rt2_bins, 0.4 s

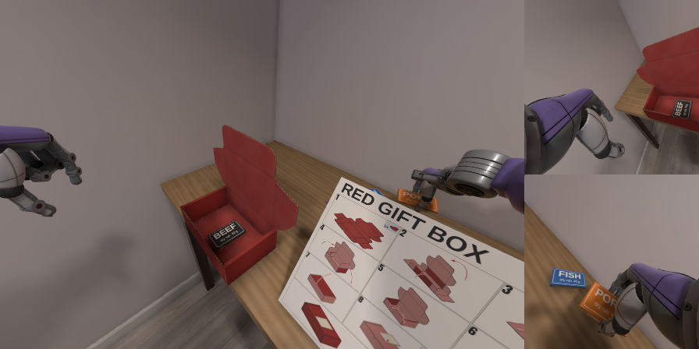R 647 -397 101, 17 -7 -98, 90 -39 18, 52, tips 15 11 125, 21 78 125, 4 78 126, -13 78 122. L 383 336 284, 14 2 -99, -97 -17 -14, 30, tips 15 -16 125, 15 -78 126, 6 -43 74, -10 -40 66. Base. Head 6 34. Camera 187 9 471, 82 8 -56, 10 -100 0

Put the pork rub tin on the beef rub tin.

0 118 158 154 118 105 183 157 129 138 125 128 123 127 128 125 127 128 128 128 128 128 128 128 128 128 176 128 128 128 128 128 128 128 128 128 128 128 128 128 128 128 128 128
